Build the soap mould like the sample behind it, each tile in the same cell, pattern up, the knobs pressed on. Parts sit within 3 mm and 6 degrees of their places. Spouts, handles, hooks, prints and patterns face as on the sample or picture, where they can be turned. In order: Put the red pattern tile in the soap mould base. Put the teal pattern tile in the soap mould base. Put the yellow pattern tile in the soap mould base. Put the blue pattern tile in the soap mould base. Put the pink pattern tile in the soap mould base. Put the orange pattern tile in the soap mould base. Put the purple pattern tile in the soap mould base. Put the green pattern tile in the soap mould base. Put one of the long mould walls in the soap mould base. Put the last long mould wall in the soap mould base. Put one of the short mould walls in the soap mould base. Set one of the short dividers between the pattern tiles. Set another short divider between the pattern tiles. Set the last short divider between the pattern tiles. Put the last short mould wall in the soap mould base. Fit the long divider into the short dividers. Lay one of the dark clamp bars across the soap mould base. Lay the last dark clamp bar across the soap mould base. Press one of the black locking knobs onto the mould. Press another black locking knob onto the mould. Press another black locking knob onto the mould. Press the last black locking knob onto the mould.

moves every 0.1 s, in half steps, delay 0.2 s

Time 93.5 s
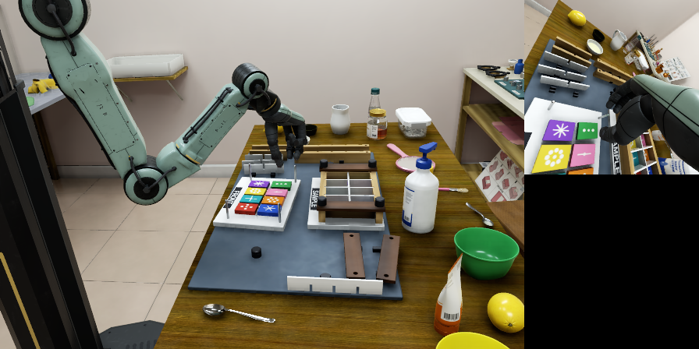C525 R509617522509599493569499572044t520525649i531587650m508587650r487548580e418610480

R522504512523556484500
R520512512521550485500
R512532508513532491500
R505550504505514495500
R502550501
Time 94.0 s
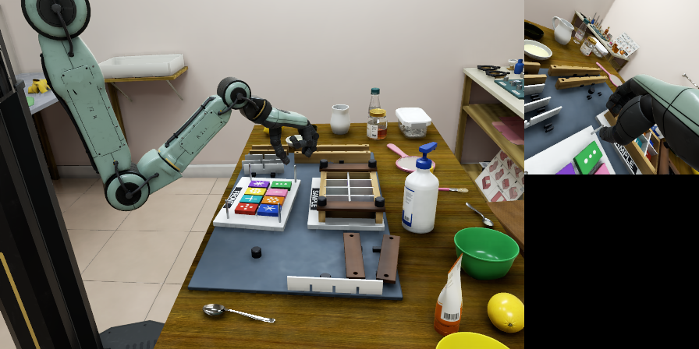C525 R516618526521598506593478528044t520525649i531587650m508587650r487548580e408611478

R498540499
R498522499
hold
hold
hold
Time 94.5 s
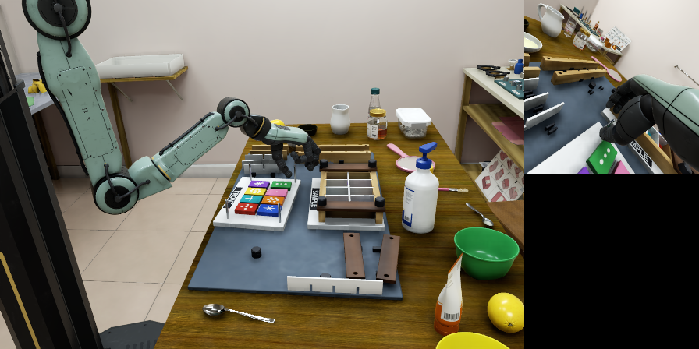C525 R516628526523597506594477525044t520525649i531587650m508587650r487548580e403612476

R500510500
R500520500
R499518498
R500510494
R498504491
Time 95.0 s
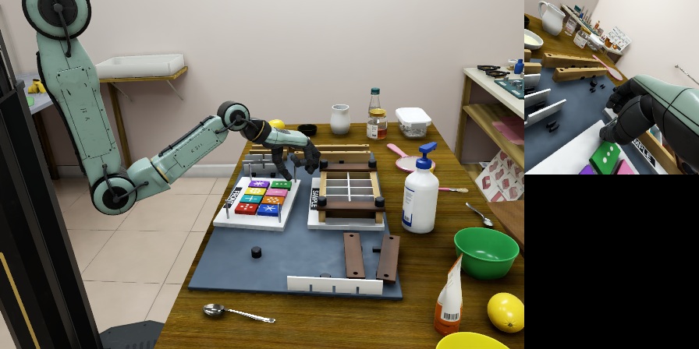C525 R516631526523597506594477525044t520525649i531587650m508587650r487548580e402612476

R496500491
R498500493t500500499
hold
hold
hold
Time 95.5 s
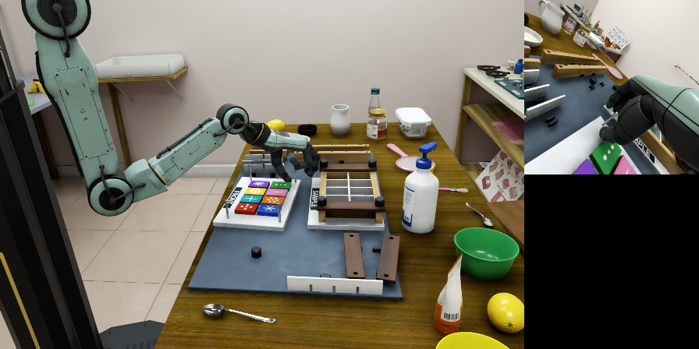C525 R515631524523597506594476525043t520525648i531587650m508587650r487548580e401612475

R499486502
R499472502
R501470502
R501476502
R501486502
R500496500
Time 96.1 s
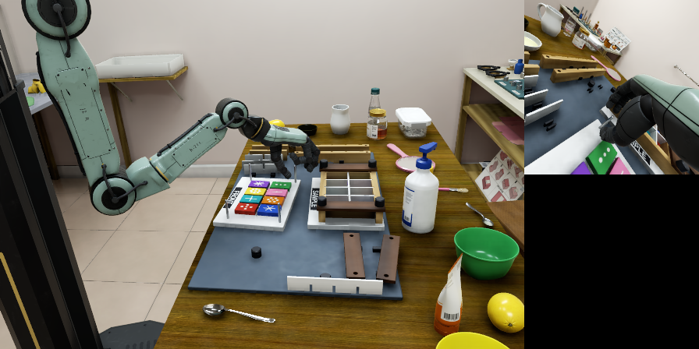C525 R515626524523597506594476525043t520525648i531587650m508587650r487548580e403612476

hold
hold
R500474500499502502500
R497452497501504504500
R492464492501514513500
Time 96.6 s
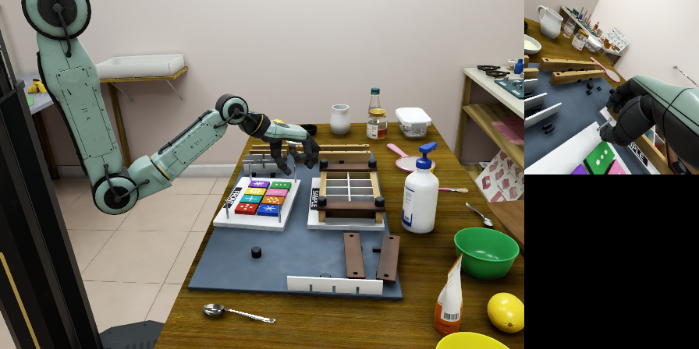C525 R515623524522597506594477525043t520525648i531587650m508587650r487548580e405611477

R489490487500522521500
R486502484499526527500
R486504484499526527500
R486504484499526527500
R486506484499526527500
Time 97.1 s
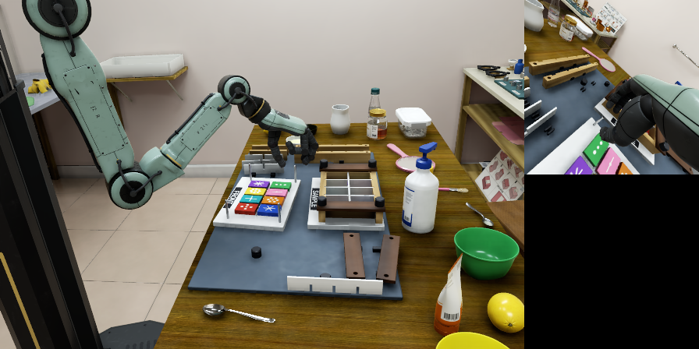C525 R511619521505600504600495505043t520525648i531587650m508587650r487548580e413610481

R486506484499526527500
R486506484499526527500
R488514484498524524500
R491524487499518520500
R494532492499510512500
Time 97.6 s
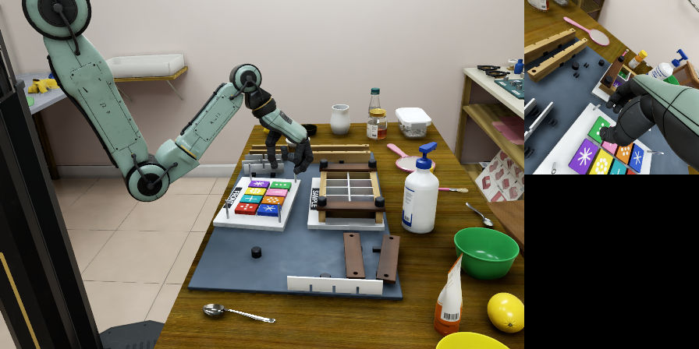C525 R506622516482598505596519481043t520525648i531587650m508587650r487548580e422608485

R499532498
R500522500
hold
hold
hold
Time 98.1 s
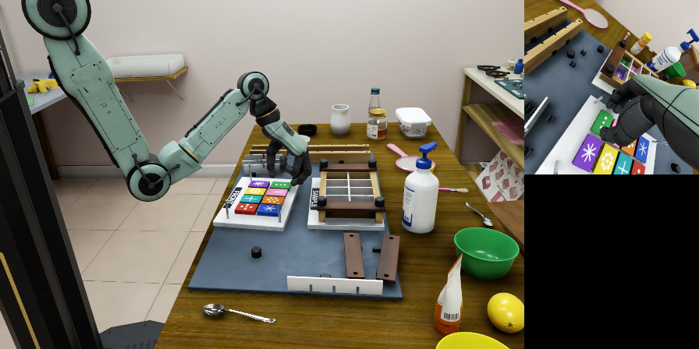C525 R506628515477597505594524476043t520525648i531587650m508587650r487548580e422608484

R498512499
R498524499
R494518500
R493506502
R495500503
R498500501
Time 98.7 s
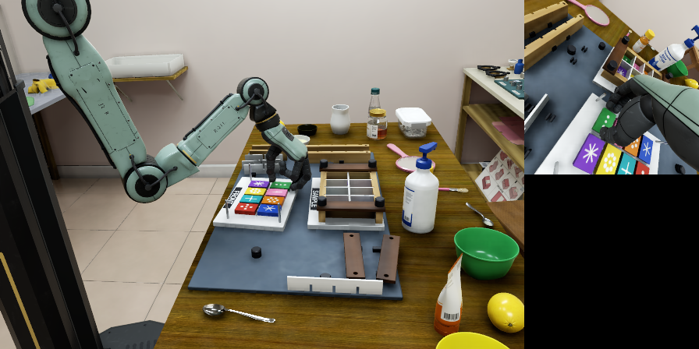C525 R505631515477597505594524477043t520525648i531587650m508587650r487548580e419609484

hold
hold
R501486498
R502472499
R504470499
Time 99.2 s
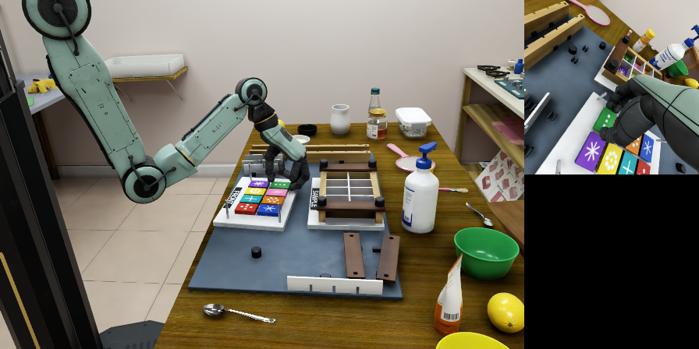C525 R504631516477597505594524477043t520525648i531587650m508587650r487548580e419609484

R502476501
R500486500
hold
hold
hold
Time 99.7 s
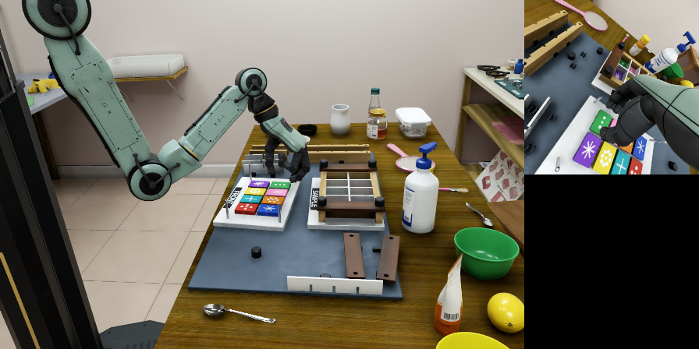C525 R505625515477597505594524477043t520525648i531587650m508587650r487548580e422608485

R500478500499500496500t500502500i500495499m500497500
R499456502498500491500t500506500i500494499m500495500
R505446512499492489500t500509501i500494500
R512450524498482493500t499503500i500496500m500495500
R527470547499464496500t500503500i500496500m500495500
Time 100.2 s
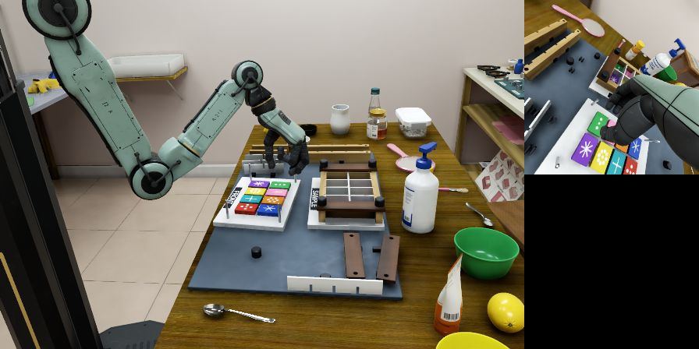C525 R505617516482598504596518479034t520530648i531582650m508583650r487548580e424608486

R541494569501448496500t499500500i500499500m500499500
R546506581501440496500t500505499i499499499m500500499r499500499
R548508584501438496500t500499500i500499500m500499500r499500500
R548506584503436497500t500502500
R546506581505436495500t500502500i500499500m500499500r500501500
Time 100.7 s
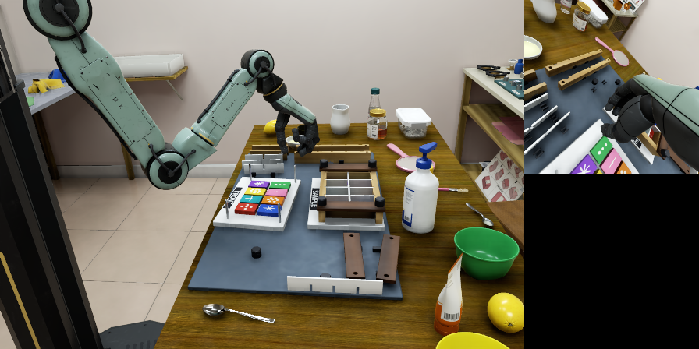C525 R516615534486599496596515525026t519534648i530579649m508580649r486548579e434603492

R547506579506438493500t501508498i499497499m500497499r500500497
R547506579508438494500t500501500i500499500m500499500r501500500
R546506581510438494500t500501500m500499500
R545508579512440495500t499496501i500502501m500501501r500500502
R542506574512444495500t500499500i500501500m500499500
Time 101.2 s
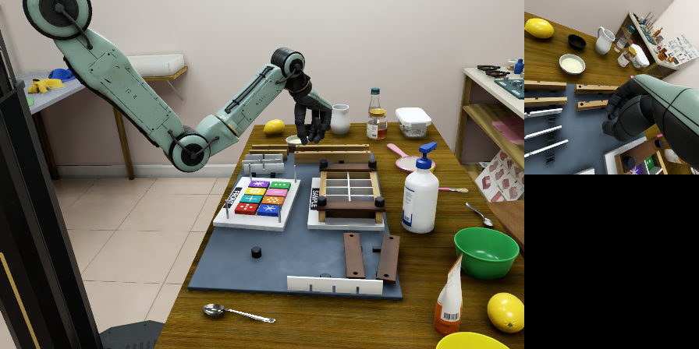C525 R529616556493600493565510575022t520537648i531577649m508577649r487548579e448595499

R540506567510446494500t500498501m500500501
R536510560508452494500
R531516552507460496500
R526522542507466498500
R514530525505480497500
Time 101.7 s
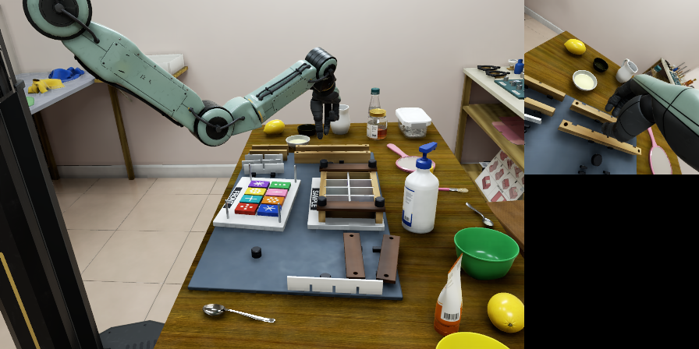C525 R539619574499600498523502597025t520534649i531578649m508578650r486548580e463581507

R504534507
R498522499
hold
hold
R500504500
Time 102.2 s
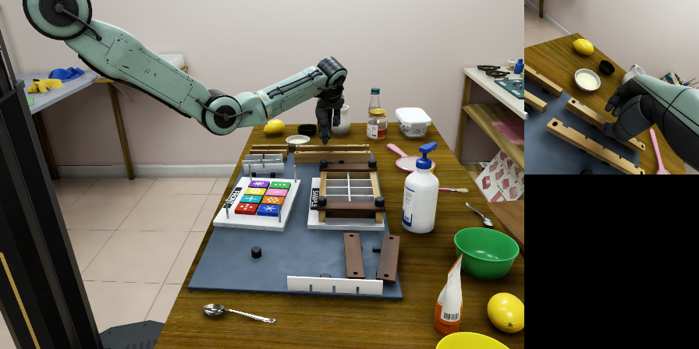C525 R541625577500600500515500599025t520534649i531578649m508578650r486548580e466578508

R500514500
R500524500
R500526500
R500526500
R500526500
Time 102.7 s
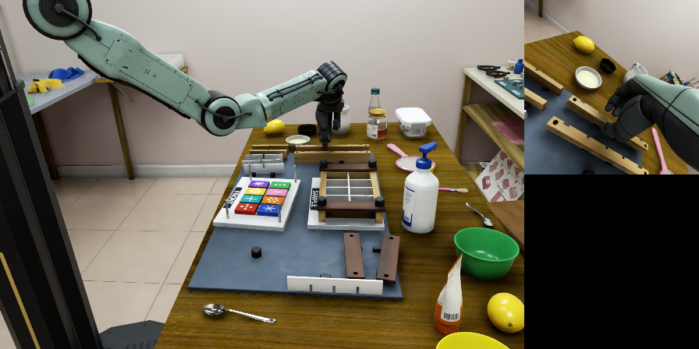C525 R541629577500600500515500599025t520534649i531578649m508578650r486548580e465579508

R500522500
R500512500
hold
hold
hold
